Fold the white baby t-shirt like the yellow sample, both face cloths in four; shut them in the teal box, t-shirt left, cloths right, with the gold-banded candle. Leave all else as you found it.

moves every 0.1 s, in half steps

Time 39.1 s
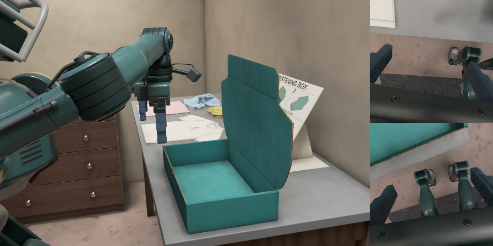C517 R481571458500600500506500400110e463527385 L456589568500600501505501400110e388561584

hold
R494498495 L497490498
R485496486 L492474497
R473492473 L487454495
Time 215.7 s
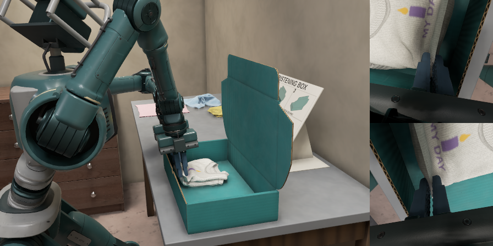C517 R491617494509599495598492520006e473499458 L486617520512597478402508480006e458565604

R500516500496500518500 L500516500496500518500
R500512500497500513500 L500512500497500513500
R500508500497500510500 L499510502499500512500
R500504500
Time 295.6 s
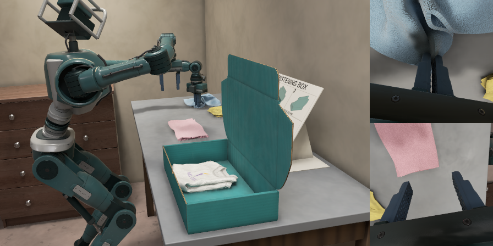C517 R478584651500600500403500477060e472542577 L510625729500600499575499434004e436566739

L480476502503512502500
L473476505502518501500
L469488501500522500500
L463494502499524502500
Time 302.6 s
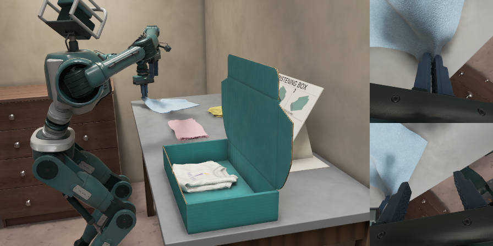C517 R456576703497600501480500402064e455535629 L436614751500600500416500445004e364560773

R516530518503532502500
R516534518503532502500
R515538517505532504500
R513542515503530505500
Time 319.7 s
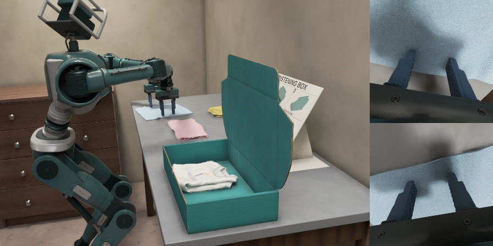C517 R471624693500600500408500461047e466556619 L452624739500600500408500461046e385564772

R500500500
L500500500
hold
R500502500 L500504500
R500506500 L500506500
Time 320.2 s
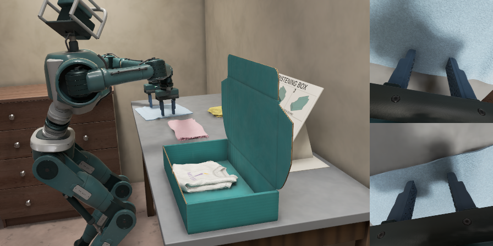C517 R471624693500600500408500461047e466556619 L452625739500600500408500461046e385564772

R500510500 L500508500
R500510500 L500508500
R500510500
hold
L500508500
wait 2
R500508500500500500490 L500508500500500500490
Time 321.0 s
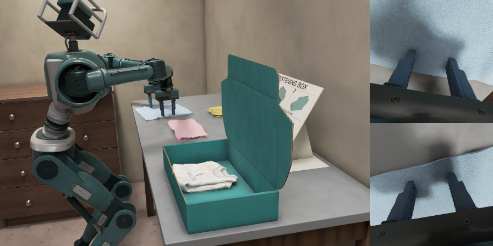C517 R471625693500600500408500461047e466556619 L452625739500600500408500461046e385564772

R500508500500500500490 L500508500500500500490
R500508500500500500490 L500508500500500500490
R500508500500500500490 L500508500500500500490
R501508498500500500490 L500508500500500500490
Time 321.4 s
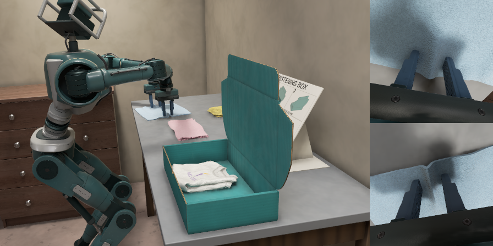C517 R471625693500600500408501461027e466556619 L452625739500600500408500461036e385564772

R501508498500500500490 L500508500500500500490
R501508498499500502490 L499508502500500500490
R503508500499500502491 L499508502500500500490
R503508500500500500492 L500508503499500502491
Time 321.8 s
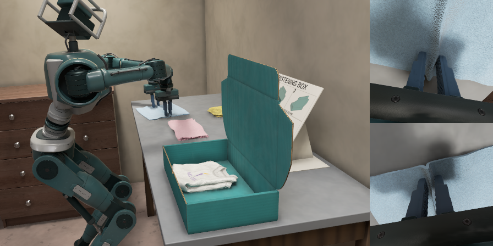C517 R471625693500600500408500461009e466557619 L451625739501600500408501461017e385564772

R500508500 L500508503499500502492
L502508501500500500495
L502508501500500500495
hold
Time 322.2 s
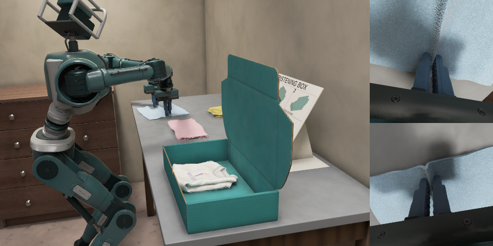C517 R471625693500600501408501461006e466556619 L451625739500600500408500461005e385564772

hold
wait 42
R500502500497500500500 L500502503
R500496500496500502500 L500496503
R500490500 L500490503
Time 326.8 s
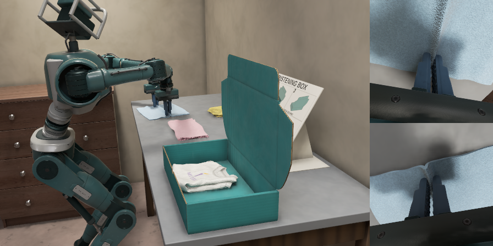C517 R471625693500600499408500461006e466556619 L452625739500600500408500461005e385564772

R500484500 L500482500
R500476500500500500495 L500476500501500498500
R500472500 L500472500
R500468500 L500468500
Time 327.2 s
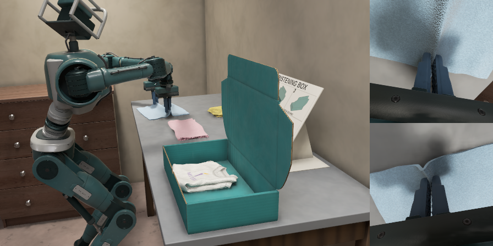C517 R471620693500600499408499461004e466554619 L451620739501600500408501461004e384563772

R500464500 L501462498
R500458500 L500458500
R500454500 L500454500
R500448500 L500450500
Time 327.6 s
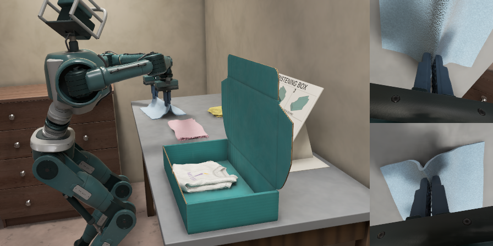C517 R471612693500600499408499461004e466549619 L451611739501600500408501461004e384561772

R501444498 L501444498
R501442496502504497500 L507442498501504498500
R502442491503508492500 L514442495502508494500
R507442488504510488500 L522444492504510488500
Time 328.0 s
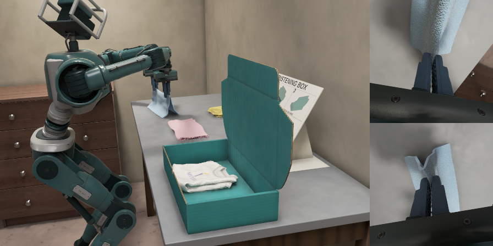C517 R471600692502600501407502463004e465543617 L453600739502600501407503463004e386559772

R514446485505510484500 L531446489506510482500
R527456485507512478500 L546456490507510478500
R537466488508514473500 L558466494508512473500e521484493
R547480491508512468500 L567480499509512469500
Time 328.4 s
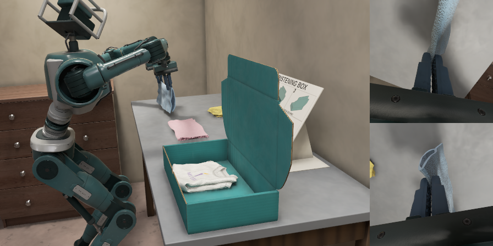C517 R476590689517598505406518471004e465535612 L462590737517598505406518471004e390556771

R551490494509510466500 L567488502509512466500
R534498499506506477500 L546496500506508477500
R514500501 L518500499503502490500
hold
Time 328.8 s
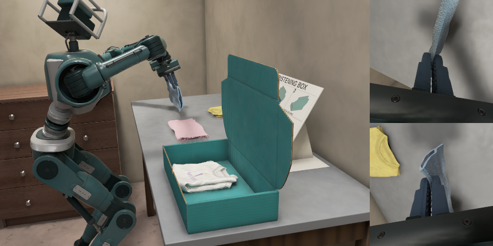C517 R483589689533594507409533477004e465533610 L471589737533594508409534477004e392556770

R500500500501500498500
hold
hold
hold
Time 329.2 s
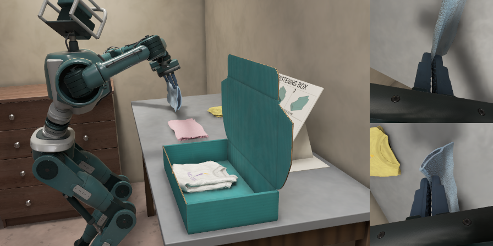C517 R483589689533594508409534477004e465532609 L471589737533594508409534477004e392556770

hold
hold
hold
hold
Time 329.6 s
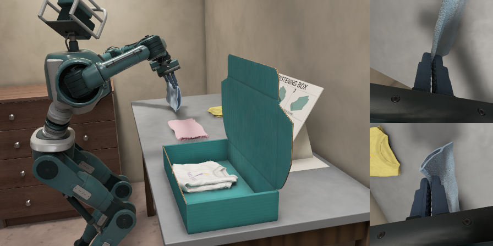C517 R483589689533594508409534477004e465533609 L471589737533594508409534477004e392556770

hold
hold
hold
hold
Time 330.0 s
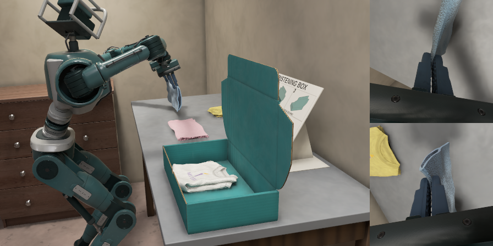C517 R483589689533594508409534477004e465533609 L471589737533594508409534477004e392556770

hold
hold
hold
hold
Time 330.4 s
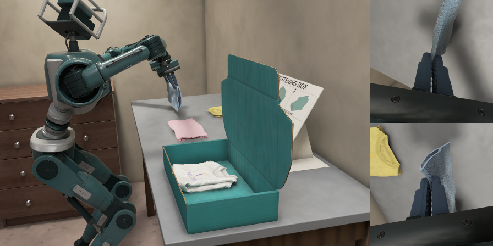C517 R483589689533594508409534477004e465533609 L471589737533594508409534477004e392556770

hold
hold
hold
hold
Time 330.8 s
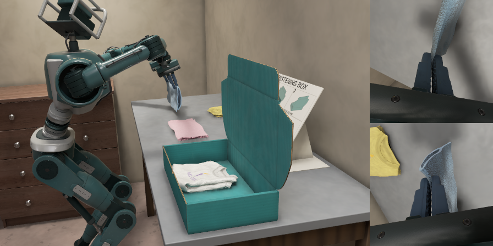C517 R483589689533594508409534477004e465533609 L471589737533594508409534477004e392556770

hold
hold
hold
hold
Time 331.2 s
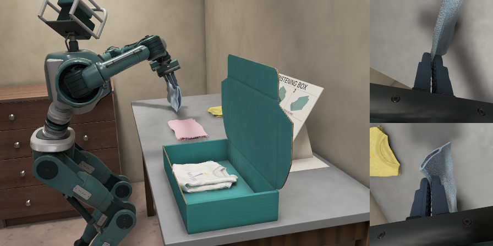C517 R483589689533594508409534477004e465533609 L471589737533594508409534477004e392556770

hold
hold
hold
hold
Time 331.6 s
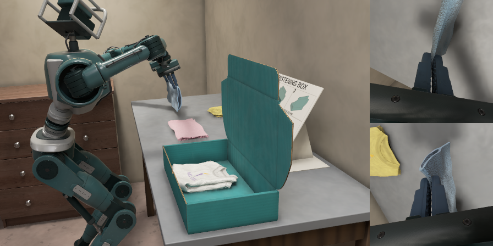C517 R483589689533594508409534477004e465533609 L471589737533594508409534477004e392556770

R526498503504502485500 L528500504504504485500
R552498505507504472500 L555500508507506472500
R565502508509504466500 L568502510509504466500
R565504511509502466500 L567504512507502465490
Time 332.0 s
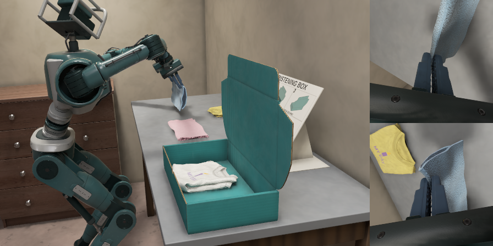C517 R492589690547588510414548480004e465532609 L480589739547588511414548481004e392557770

R558508510508500468500 L560508511506500467500
R549512508506500469500 L551512510506500469500
R536518506507500472500 L538518507507500472500
R522522504506500477500 L522522504507500475500
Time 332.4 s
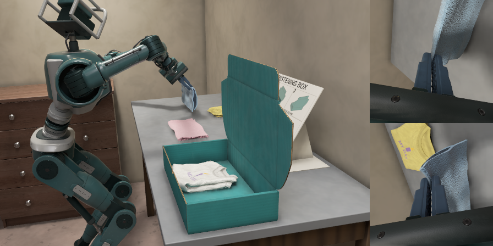C517 R502592692564575515427566483004e465533611 L491592741564575515426566484004e392561770

R502526501504500485500 L500526500502500484500
R480528497 L481528495501500493500
R461530492 L461530492
R447534489 L447534489
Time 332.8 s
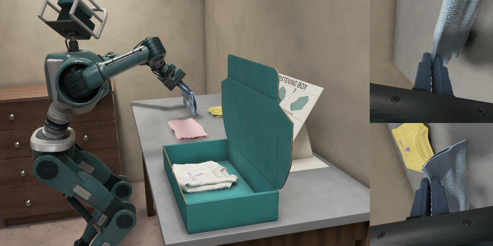C517 R499597691569571516431571485004e465534611 L488597740569570516431571485004e387563771

R441538487498500499500e497500508 L443538488
R441540487e496502512 L441540487
R444540487e497508513 L443542488
R446542488e497510513 L446544488
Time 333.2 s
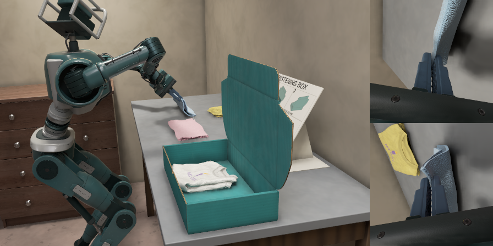C517 R487605689569571516431571484004e465535613 L476605737569570516431571485004e378564773

R446544488 L447544489
R447544489 L449544490
R452540490 L450540489
R453536491 L453538489
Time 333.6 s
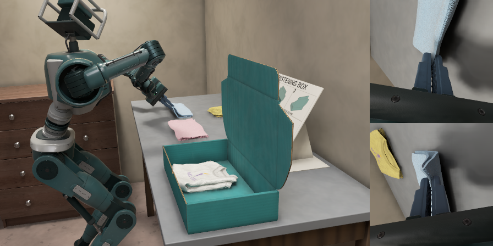C517 R476614686569571516431571484004e464538617 L465614735569570516431571484004e370564773

R457534489 L458534492
R463530492 L462530493
R469522494 L469524494
R475516496 L477518494
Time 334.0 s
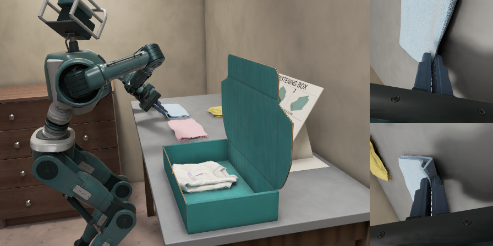C517 R469620684569571516431571484004e463542620 L458620733569570516431571484004e365564772

R487508497 L487510497
L496502499
R500500500
hold
R500500500500500500514 L500500500500500500514
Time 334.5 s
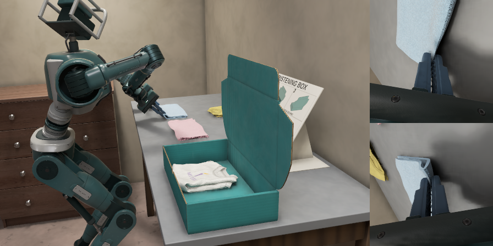C517 R467622684569571516431571484004e463542621 L455622732569570516431571484004e364564772

hold
hold
hold
hold
hold
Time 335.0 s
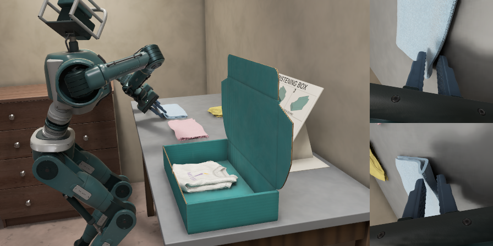C517 R467622684569571516431571484018e463542621 L455622732569570516431571484018e364564772

R487492497 L490494500
R477484494 L488492499
R478486496
hold
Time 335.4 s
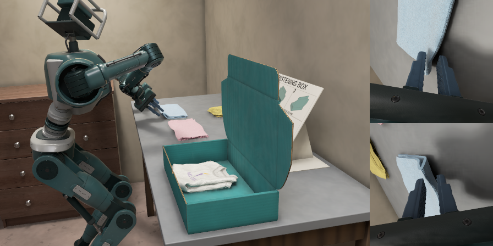C517 R463619683569571516431571484018e462541622 L454621732569570516431571484018e363563772

hold
hold
R504490495497496508540 L502488501495496506540
R507476491493490515540 L504474501492490514540
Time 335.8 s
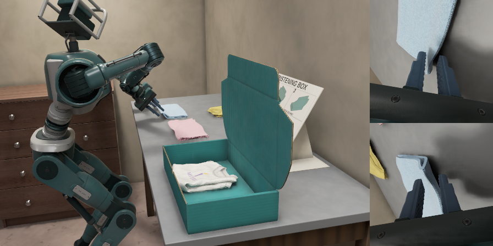C517 R464618683566573516429568482028e463541621 L454619733567573516430569481022e363563772

R514460483488486521540 L508458499488486521540
R516452480485482526540 L508450496485482526540
R517448475484478530540 L507444495482480529540e554490502
R515448474484478530540 L506446492482478532540
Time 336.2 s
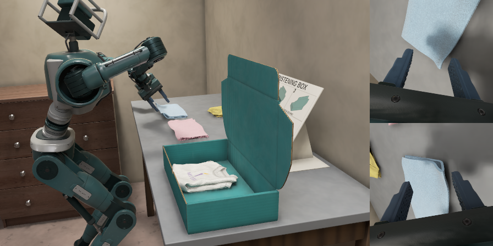C517 R467608678549586515422551465064e467534607 L455609732550585515422552465058e370562773

R515452471484478530540 L507448491482480532540
R513456470484480530537 L504454488482480532540
R513458467482480532500 L504456488481478531533
R512462466481478531500 L503460487481478531500
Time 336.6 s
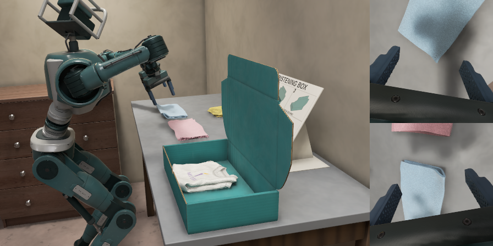C517 R470599672527596509419528448100e469532595 L456599730528596509420528448094e383560772

R510468465483476528500 L503466487483478528500
R508472463486474524500 L501470486486476524500
R510474462490468515500 L504472485489470517500
R510474462494462508500 L505474487494462508500
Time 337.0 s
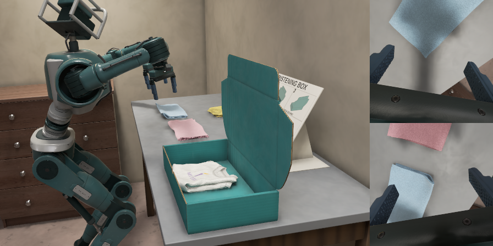C517 R471593665512599504427512433105e470533587 L457593727512599503426511433105e393558770

R511476460495460503500 L507474485496460505500
R512476459496460502500 L506476482498460503500
R513478457496460502500 L508476481498460503500
R512478456495460503500 L506478479496460505500
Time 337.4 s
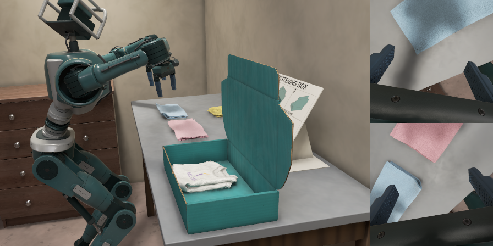C517 R474588655509600504452508412105e470534578 L459587723508600504452507413105e400556768

R512478456495460503500 L507480478495460503500e524482489
R512480456496460505500 L509480476495460503500e525480487
R511482453496460505500 L507482475498460503500e524472486
R511486450496460505500 L507484472496458505500e520472488
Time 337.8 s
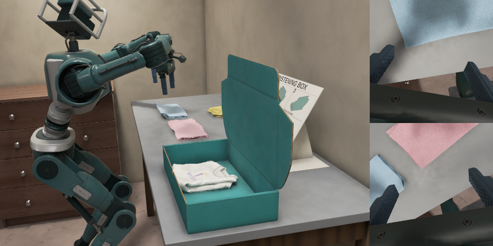C517 R477584646504600503479504402105e469534570 L460584718504600503479504402105e405552765

R512488449495460503500 L507486472496458505500
R512488449495460503500e489502459 L508488471496460505500
R512490449496460505500 L506492469498460503500
R511494447498460503500 L506492469496462502500
